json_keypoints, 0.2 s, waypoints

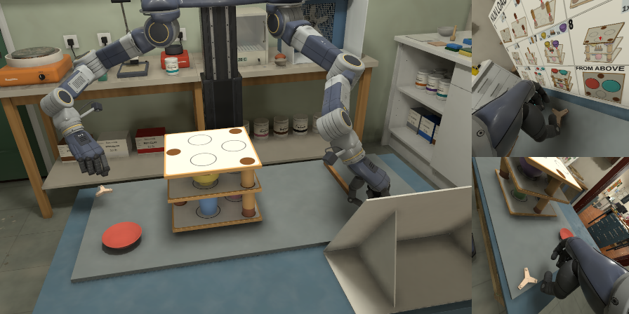R 380 -443 93, 0 0 -100, 78 63 0, 16, tips 17 26 106, 18 69 107, 6 44 74, -10 41 66, -21 39 59. L 676 263 67, 0 0 -100, -67 -74 0, 15, tips 17 -26 106, 17 -69 108, 6 -43 74, -10 -40 66, -21 -39 59. Base. Camera 1367 -183 649, -87 14 -48, 17 98 -3
{"right": {"points": [379.9, -443.5, 212.5, 366.2, -454.3, 92.5, 393.8, -432.0, 92.6], "thumb": [17.4, 25.6, 105.9], "index": [17.6, 68.6, 107.3], "middle": [6.0, 43.8, 74.1], "ring": [-9.5, 40.6, 66.4], "little": [-21.1, 39.1, 59.4]}, "left": {"points": [676.1, 262.6, 187.2, 664.1, 249.6, 67.2, 687.8, 276.0, 67.2], "thumb": [17.2, -25.6, 106.1], "index": [17.0, -68.7, 107.8], "middle": [6.2, -43.3, 74.1], "ring": [-9.9, -40.1, 66.2], "little": [-21.5, -39.4, 59.3]}, "base": [0.0, 0.0, 0.000]}

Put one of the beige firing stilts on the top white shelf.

{"right": {"points": [369.9, -451.2, 196.7, 357.4, -463.6, 76.6, 382.3, -437.9, 76.7], "thumb": [17.5, 25.6, 105.9], "index": [17.6, 68.7, 107.3], "middle": [6.0, 43.8, 74.8], "ring": [-9.6, 40.6, 66.6], "little": [-21.4, 38.4, 59.3]}, "left": {"points": [676.0, 262.5, 187.1, 663.8, 249.4, 67.1, 687.5, 276.1, 67.1], "thumb": [17.1, -25.3, 106.2], "index": [16.8, -68.9, 107.9], "middle": [6.2, -43.4, 74.0], "ring": [-10.1, -40.1, 66.5], "little": [-21.2, -39.4, 59.4]}, "base": [0.0, 0.2, 0.000]}
